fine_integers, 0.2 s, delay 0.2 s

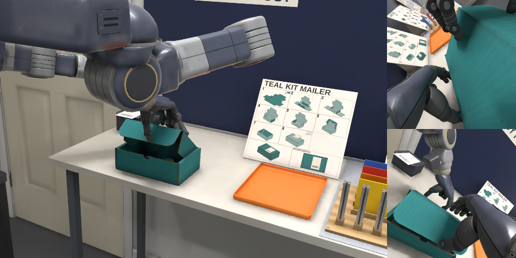R 473 -42 949, 27 1 -96, 96 1 27, 69, tips 15 4 124, 21 88 125, 4 87 125, -12 89 122, -27 91 108. L 600 -1 859, 1 1 -100, -11 99 1, 80, tips 15 1 125, 24 -94 126, 6 -94 125, -10 -40 66, -21 -39 60. Base. Camera -469 -616 1344, 85 41 -33, 45 -89 5
47263,-4195,94948,20580,20905,2928,6868,1503,383,12402,2087,8758,12519,389,8744,12515,-1240,8932,12168,-2716,9103,10848,60005,-145,85852,-1700,31284,211,7977,1480,84,12460,2373,-9434,12554,625,-9353,12503,-970,-3991,6585,-2129,-3914,5972,0,0,0

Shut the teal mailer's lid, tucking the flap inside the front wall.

49031,-4175,92316,20834,21147,2495,7165,1503,254,12401,2080,8833,12506,388,8786,12516,-1244,8912,12168,-2707,9110,10844,59936,-140,85905,-1681,31276,213,7940,1544,32,12466,2383,-9392,12468,622,-9294,12504,-973,-3981,6581,-2111,-3919,6001,-5,-7,0
